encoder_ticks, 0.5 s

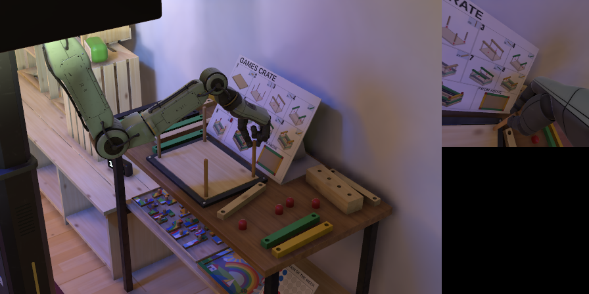R joints 14 11 106 -10 -80 15, 623 -154 144, 2 -1 -100, 86 -51 2, 0, tips 20 43 149, 23 68 151, 8 54 84, -13 50 75. Torso joints 745. Base. Camera -605 -1615 1289, 51 68 -52, 80 -60 0
2207,2171,3252,1930,1142,2221,0,20,43,149,23,68,151,8,54,84,-13,50,75,745,0,0,2048

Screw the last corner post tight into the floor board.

2208,2170,3253,1929,1141,2220,5,20,39,149,24,72,150,8,54,84,-13,50,75,745,0,0,2048
